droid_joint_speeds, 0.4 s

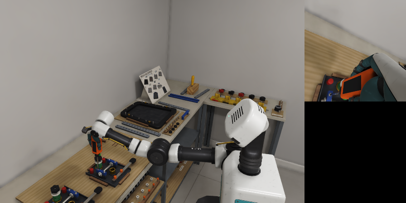R joints 79 -1 33 -17 -78 30, 740 -268 1012, -3 3 -100, 86 -50 -5, 36, tips 5 18 124, 21 67 125, 5 72 125, -13 74 120, -27 69 109. Torso joints 300. Base. Camera 153 659 1773, 25 -87 -42, -96 -29 2

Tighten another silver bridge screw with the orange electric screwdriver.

[-0.03, 0.03, 0.17, 0.21, -0.05, -0.39, 0.78, 0.000, 0.000, 0.000, 0.000, 0.000, 0.000, 0.000, 0.000, 0.000, 0.000, 0.000, 0.000, 0.000, 0.000, 0.000, 0.000, 0.000, 0.000, 0.000]
